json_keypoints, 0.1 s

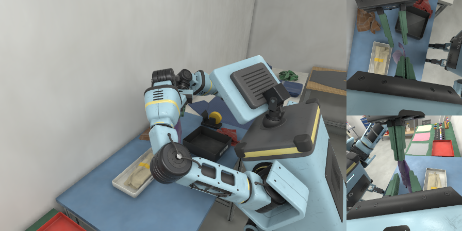R 505 77 314, -37 81 -45, 91 41 0, 27. L 479 129 337, 0 -42 -91, -100 1 0, 2. Base. Camera 37 838 821, 47 -72 -50, -84 -54 -1
{"right": {"points": [549.5, -20.1, 368.5, 483.9, 67.6, 314.0, 526.9, 87.1, 314.0]}, "left": {"points": [479.1, 179.2, 445.8, 468.3, 129.1, 336.8, 490.2, 128.9, 336.9]}, "base": [0.0, 0.0, 0.000]}

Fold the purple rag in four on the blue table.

{"right": {"points": [548.2, -15.3, 365.6, 482.6, 72.4, 311.2, 525.6, 91.9, 311.2]}, "left": {"points": [479.5, 179.3, 445.1, 468.1, 129.2, 336.1, 491.0, 129.1, 336.1]}, "base": [0.1, 0.2, 0.000]}
